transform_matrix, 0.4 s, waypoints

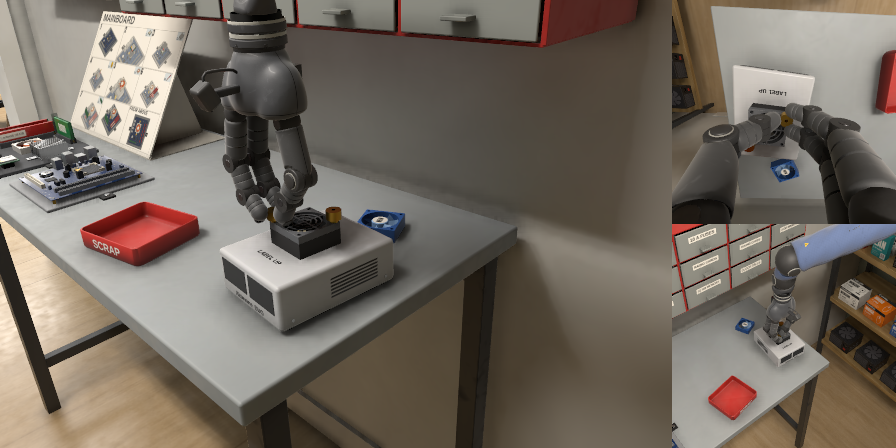R 635 -531 875, 0 1 -100, 42 91 1, 4, tips 0 -16 177, 15 11 178, -15 11 178. Base. Camera 96 -845 1140, 83 36 -43, 38 -92 -5
matrix: -0.908 0.419 0.005 0.635 0.419 0.908 0.008 -0.531 -0.001 0.009 -1.000 0.875; gripper: 0.004; thumb: 0.000 -0.016 0.177; index: 0.015 0.011 0.178; middle: -0.015 0.011 0.178
base: 0.000 0.000 0.000

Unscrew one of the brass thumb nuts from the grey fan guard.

matrix: -0.936 -0.351 0.004 0.637 -0.351 0.936 0.010 -0.530 -0.008 0.008 -1.000 0.875; gripper: 0.000; thumb: 0.000 -0.010 0.175; index: 0.015 0.008 0.177; middle: -0.015 0.008 0.177
